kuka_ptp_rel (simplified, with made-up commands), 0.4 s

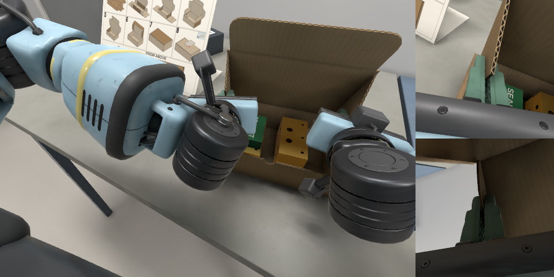R joints 137 29 -107 131 -155 100 115, 553 -118 132, 95 -12 -29, 15 98 8, 3. L joints 135 26 -105 129 26 -103 114, 550 100 130, 94 13 -30, 16 -98 8, 3. Torso joints 330. Base. Head 19 47. Camera 213 26 370, 65 22 -73, 32 -95 0

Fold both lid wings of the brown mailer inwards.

R: PTP_REL {A1 0.18, A2 -1.12, A3 -3.42, A4 1.11, A5 -4.10, A6 1.70, A7 3.39}
R: GRIP(4.7)
L: PTP_REL {A1 -1.05, A2 -0.62, A3 -2.06, A4 1.00, A5 -4.25, A6 -1.64, A7 2.39}
L: GRIP(4.7)
SET_torso({t1 1.1})
